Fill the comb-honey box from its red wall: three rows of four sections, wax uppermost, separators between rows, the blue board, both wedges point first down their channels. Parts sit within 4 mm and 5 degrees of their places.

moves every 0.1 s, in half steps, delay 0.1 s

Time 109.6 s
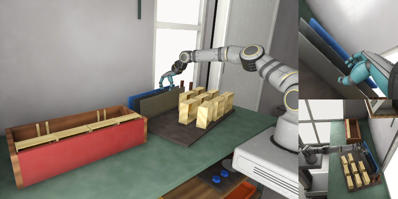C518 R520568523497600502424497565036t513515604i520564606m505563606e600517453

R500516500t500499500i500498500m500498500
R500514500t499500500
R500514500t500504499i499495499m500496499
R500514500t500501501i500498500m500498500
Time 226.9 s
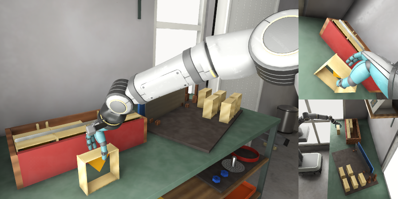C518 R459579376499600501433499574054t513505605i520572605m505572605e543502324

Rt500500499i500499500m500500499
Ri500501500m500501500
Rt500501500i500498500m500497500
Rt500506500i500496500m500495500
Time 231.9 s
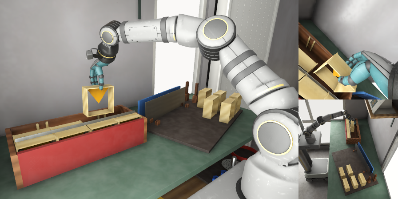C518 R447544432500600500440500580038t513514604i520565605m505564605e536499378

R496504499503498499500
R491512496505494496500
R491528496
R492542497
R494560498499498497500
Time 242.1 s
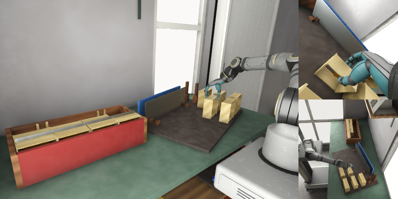C518 R584576512499600501420499560041t513512605i520565605m506565605e630519425

Ri500496500m500496500
hold
R500486500
R500462500t500507499
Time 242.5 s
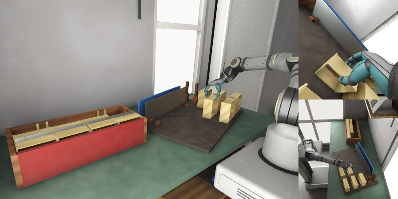C518 R584576512499600501420499560039t513514604i520565605m506565605e630519425

R497428501
R494396498
R483376493
R468370483500502500500
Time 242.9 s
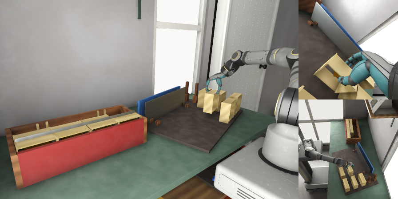C518 R584565512499600501420499560038t513514604i520565605m506565606e629515424

R445380470500504500500
R423400457501506498500e475440473
R402426445501506498500
R386454437501506498500
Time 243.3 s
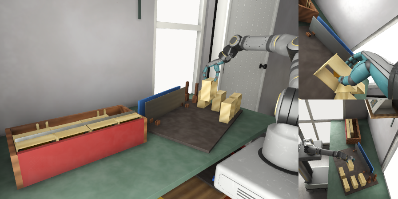C518 R576548508499600501421499561038t513514604i520565605m506565606e625506421

R375476432500508500500
R370490429500508500500
R368496428500508500500
R368498428501508498500
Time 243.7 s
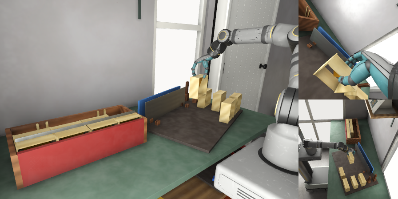C518 R557544498500600502423499564038t513514604i520565605m506565606e620498416

R368500428501508498500e436458476
R368500428501508498500e432464478
R368500428500510500500e429470481
R368498428500510500500e425474483
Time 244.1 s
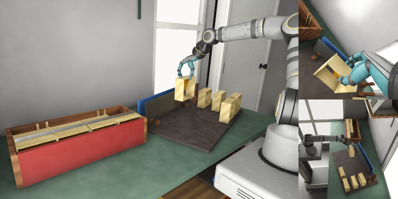C518 R538544487501600502426499568038t513514604i520565605m506565606e611491412

R366498426500510500500
R368498428501508498500
R368498428501508498500
R368498428501508498500
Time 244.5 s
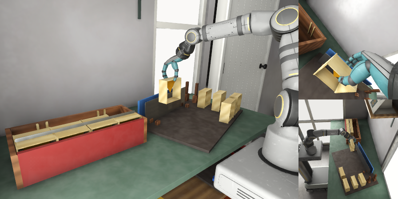C518 R518544476502600502430500571038t513514604i520565605m506565606e599487410

R368498428501508498500
R366498426503508499500
R368500428503508499500e412524508
R367500425503508499500
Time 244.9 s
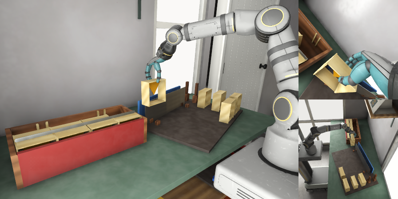C518 R498544465503600502433500574038t513514604i520565605m506565606e586488409

R368500428500508500500
R371500427500510500500t501506499
R379500433500508500500
R393500440503508499500
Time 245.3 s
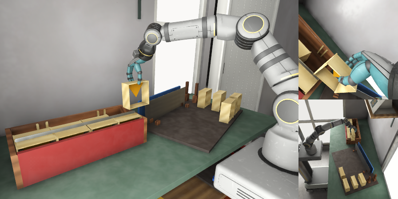C518 R478544454504600502436500577039t513514604i520565605m506565606e572493410

R418504454
R445510467
R469512481500502500500
hold
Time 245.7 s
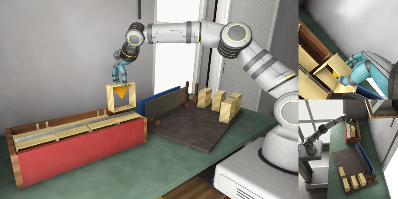C518 R466545447504600503438500579039t513514604i520565605m506565606e559500408

hold
R500502500
hold
hold
hold
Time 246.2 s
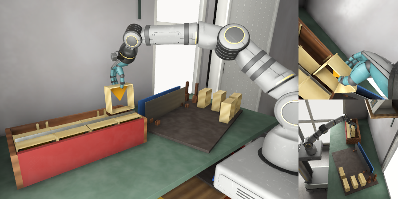C518 R464546446504600503439500579039t513514604i520565605m506565606e557501407

hold
R503498502
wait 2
R503498502
hold
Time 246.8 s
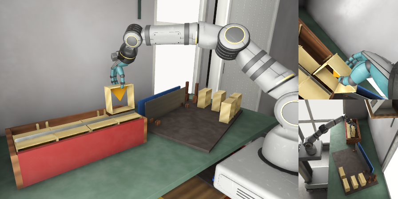C518 R464546446504600503439500579039t513514604i520565605m506565606e557501407

hold
R502506501504500501500
R502512501508498503500
R500520500
R499524497
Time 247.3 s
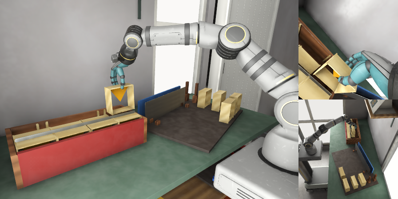C518 R464547447503600506438498579039t513514604i520565605m506565606e558500407

R497524498
R495522497
R497528498499500502500
R501536503496500502500
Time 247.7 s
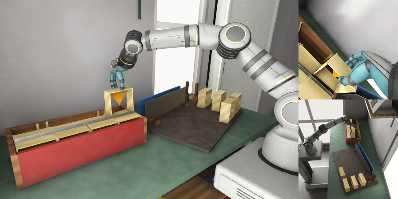C518 R464550446503600506438497578039t513514604i520565605m506565606e558501407

R502556508490500500500e498520521
R502570516487500498500e491534528
R500582517483500496500
R502584516485500494500
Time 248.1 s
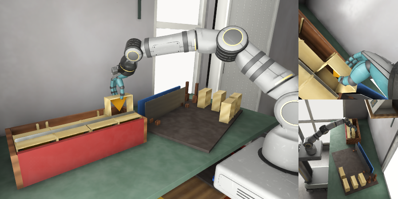C518 R464558447503600502438500579039t513514604i520565605m506565606e557503409

R502580508486500495500
R504570505
R504558501
R504544501
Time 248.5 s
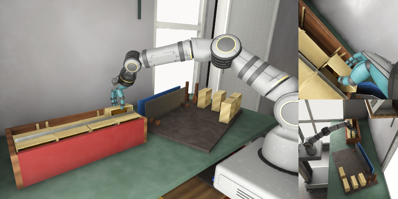C518 R464571448505600495438507578039t513514604i520565605m506565606e555509412

R503528499
hold
hold
hold
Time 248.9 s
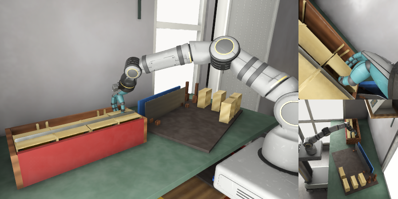C518 R464575448506600495438507578039t513514604i520565605m506565606e555510413

hold
R501498503497500498500t500505500m499497499
R501498503495500497500t500502500i500499500m500499500
R501498503492500494500t500499500i500501500m500501500
R501498503492500494500t500499500i500502500m500502500
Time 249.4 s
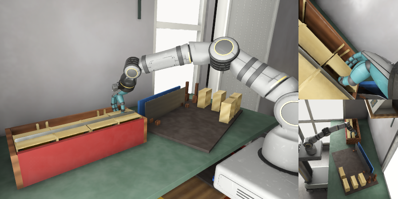C518 R464575448507600493438510578040t513512604i520565606m505565606e554511413

R499496502492500494500t500498500i500502500m500502500
R501494503i500502500m500502500
R499488502
R502482501
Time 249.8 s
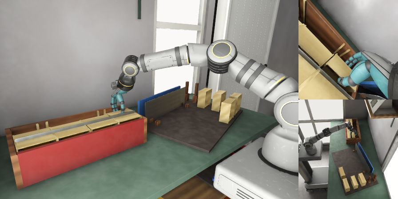C518 R464575448509599490439514578044t513511604i520567605m505567606e553513414

R502476501498500499500m500501500
R502470501
R504464505
R508460510
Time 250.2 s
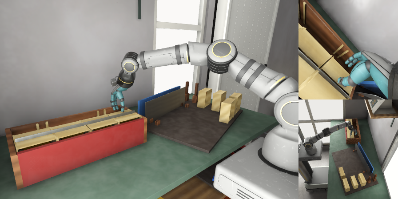C518 R464572448510599489439515578045t513511604i520567605m505568606e553513413

R520464523502498501500
R535476541503494502500
R555488561505492503500
R569494580506488506500e567476540
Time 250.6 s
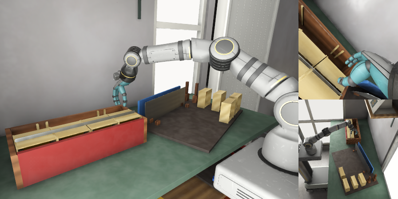C518 R467567452509599490438514577045t513511604i520567605m505568606e555511414

R581498594506488506500e576478544
R587498603506486509500e581484548
R592498606507484507500
R593498609507484507500
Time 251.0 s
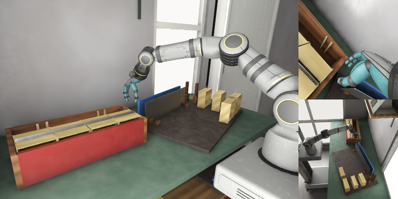C518 R478566465506600494432509573045t513511604i520567605m505568606e565507420

R595498610507484507500
R595498610506484509500
R595498610506486509500
R594500607506486509500
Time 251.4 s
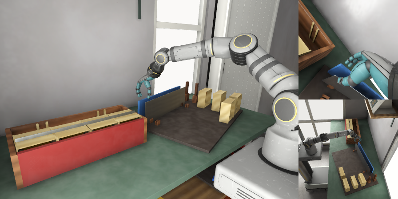C518 R492566482503600497426504567045t513511604i520567605m505568606e576507426

R589500604507486507500
R583500595506486506500e552544533
R570498581506488506500
R556500564504492505500
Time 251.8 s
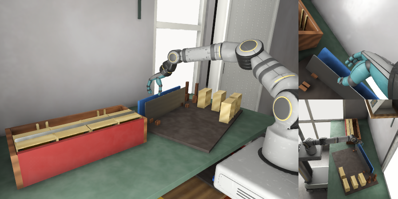C518 R504566497499600501421499562045t513511604i520567605m505568606e585512431

R535500541
hold
R507500507
R503498502
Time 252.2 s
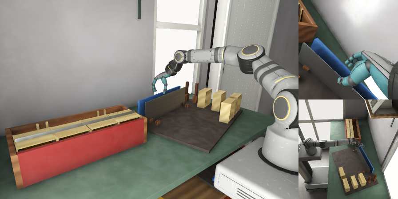C518 R510566504497600502420497559045t513511604i520567605m505568606e589516434

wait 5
R498500499
hold
hold
hold
